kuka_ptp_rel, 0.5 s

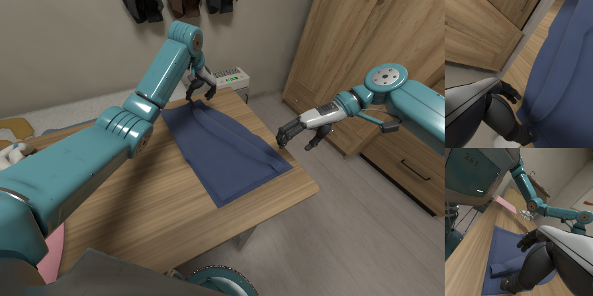R joints 87 32 -71 71 123 -83 -71, 530 -105 356, -16 20 -97, -29 92 24, 70, tips 15 4 124, 21 90 125, 4 89 126. L joints 75 12 -23 62 24 -94 -35, 690 246 346, -3 45 -89, -72 62 33, 70, tips 15 -4 125, 21 -90 125, 4 -89 126. Torso joints 192. Base. Head 15 52. Camera 192 19 721, 59 16 -79, 26 -97 0

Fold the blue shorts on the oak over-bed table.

R: PTP_REL {A1 0.33, A2 1.00, A3 0.16, A4 1.02, A5 -0.41, A6 0.85, A7 1.71}
R: GRIP(70.5)
L: PTP_REL {A1 -0.55, A2 1.95, A3 0.97, A4 0.95, A5 1.15, A6 -0.76, A7 -1.38}
L: GRIP(70.0)
